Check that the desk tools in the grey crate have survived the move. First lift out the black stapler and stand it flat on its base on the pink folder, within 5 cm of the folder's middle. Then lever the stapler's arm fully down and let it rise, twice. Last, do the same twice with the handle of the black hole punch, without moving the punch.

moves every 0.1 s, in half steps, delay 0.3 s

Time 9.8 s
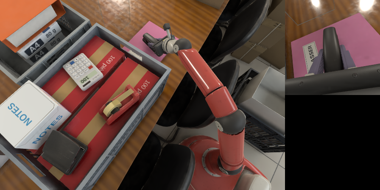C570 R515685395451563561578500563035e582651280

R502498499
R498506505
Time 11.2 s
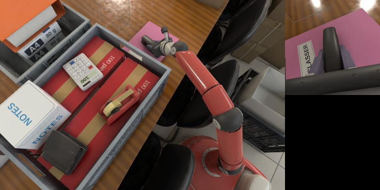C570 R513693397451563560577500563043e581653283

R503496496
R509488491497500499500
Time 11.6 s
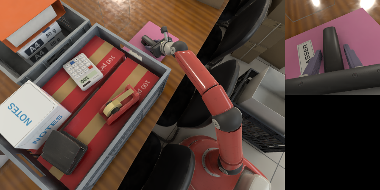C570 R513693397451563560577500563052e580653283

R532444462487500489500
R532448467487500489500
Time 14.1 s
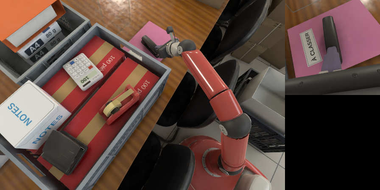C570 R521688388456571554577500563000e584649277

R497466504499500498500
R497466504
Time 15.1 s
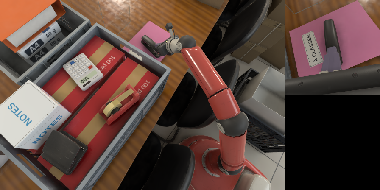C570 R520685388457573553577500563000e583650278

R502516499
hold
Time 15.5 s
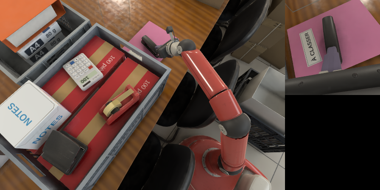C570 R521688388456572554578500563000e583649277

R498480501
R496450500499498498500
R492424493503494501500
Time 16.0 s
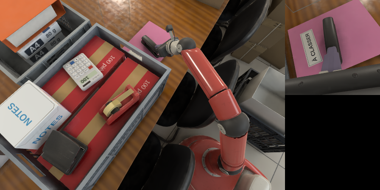C570 R520684388457573553577500564000e583650278

R479394448509478504500
R475396441510478506500
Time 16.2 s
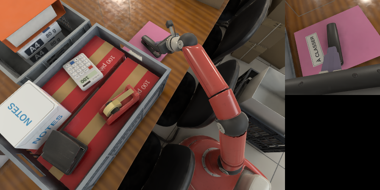C570 R519677387455572553576499565000e583650278

R468404433510478506500
R465410428508478507500
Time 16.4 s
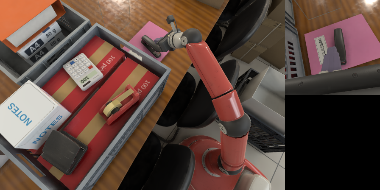C570 R517666383450570552571498570000e584649278

R462418421508476507500
R457426416510478506500
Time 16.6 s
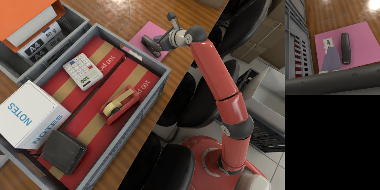C570 R513653375444566550564496577000e586647275

R453432409510478506500
R451440406508478507500
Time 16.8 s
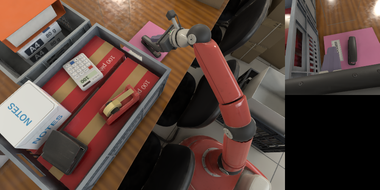C570 R509645367439564547557495582000e587646273

R452448403507478508500
R449454402507478508500
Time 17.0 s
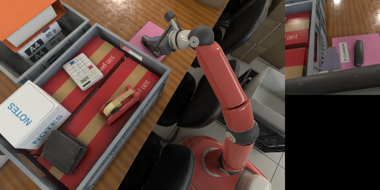C570 R504638357434561544551493586000e587645269

R448460401508480507500
R446468400508482507500
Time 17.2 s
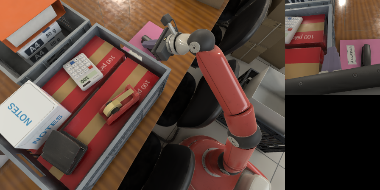C570 R499633348429558540544492589000e588643266

R445472395507482508500
R445476395506480506500
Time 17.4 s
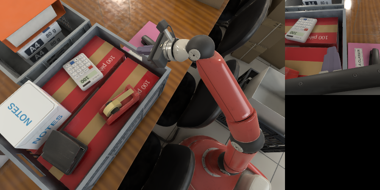C570 R495629340426556537540491591000e588643264

R446482397506482506500
R445486398506482506500
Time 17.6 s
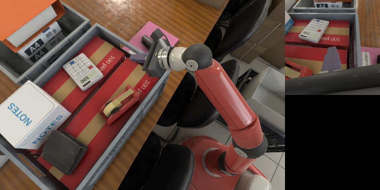C570 R487626327422552533533489594000e589641259

R445490395505482509500
R445492395505484509500
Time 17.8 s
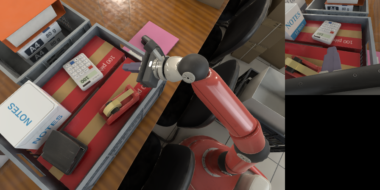C570 R481624316419550529526487596000e589641256

R445496395504484507500
R444498396504484507500
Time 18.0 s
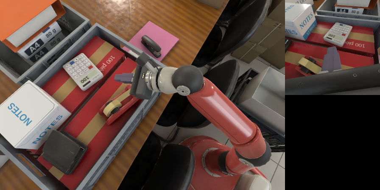C570 R477623308416548526522486597000e589641255

R443500399504484507500
R445502398504484507500
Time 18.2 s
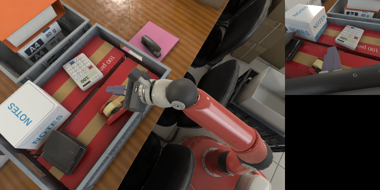C570 R471622297414545522517485597000e589640252

R447504402504486507500
R453506409503488505500
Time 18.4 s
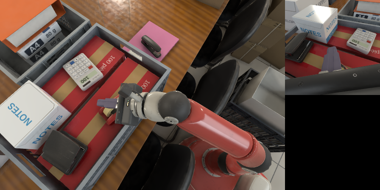C570 R463623284411543517511484598000e587641249

R465504431503490505500
R478502455502492504500
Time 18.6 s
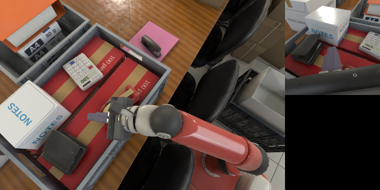C570 R458623276410541513507483598000e586641248

R491498480
R498498492
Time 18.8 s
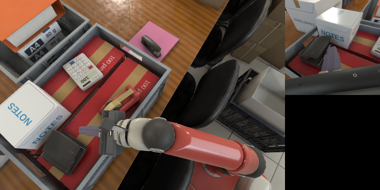C570 R453624267409540510503482598000e583642246

hold
hold
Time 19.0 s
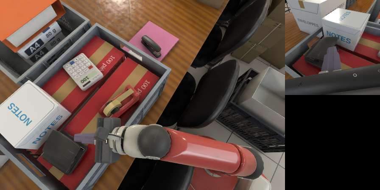C570 R451624263408538508501481598000e582642245

R488502502498500501500
R469508501
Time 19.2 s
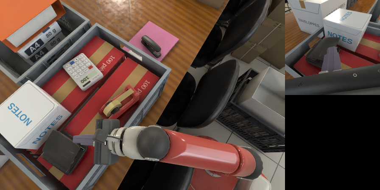C570 R451624263408538508501481598000e581642245

R446516502496498502500
R437518502496498502500
R451526506496498502500
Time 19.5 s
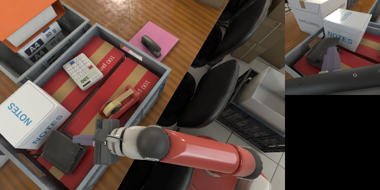C570 R449625263408538508501482598000e578644246

R476534506
R500534509
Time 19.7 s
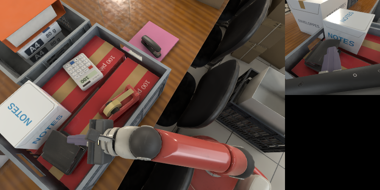C570 R443627263408538507500483599000e571647247

R507534510
R507538512
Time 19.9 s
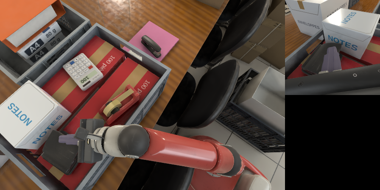C570 R438630263408538506500484599000e569648247

R505538513499500498500
R504530507
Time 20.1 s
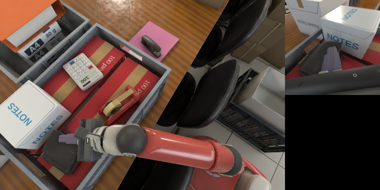C570 R438633264407537506500484599000e572647247

hold
hold
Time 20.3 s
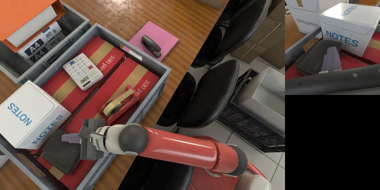C570 R439635265407536506500484599000e573646247

R496520502
R496518502
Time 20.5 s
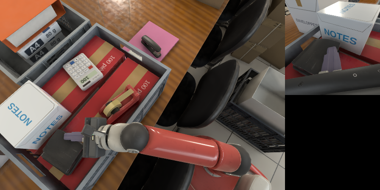C570 R439636266407535506500484599000e575645248

R495508498
R493496495
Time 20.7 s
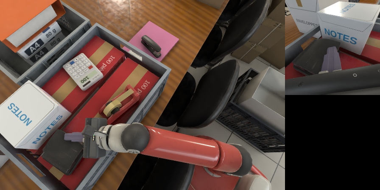C570 R439636266406535506500484599000e575645248

R493478490
R492468489
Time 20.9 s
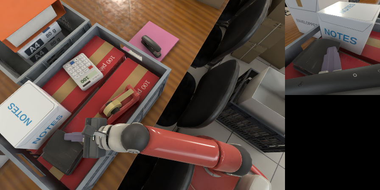C570 R439636266407535506500484599000e574645248

R495466491
R499472494
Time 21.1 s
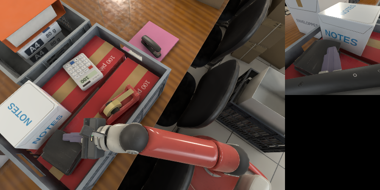C570 R438634265407536506500484599000e572647247

R504486498
R505506502
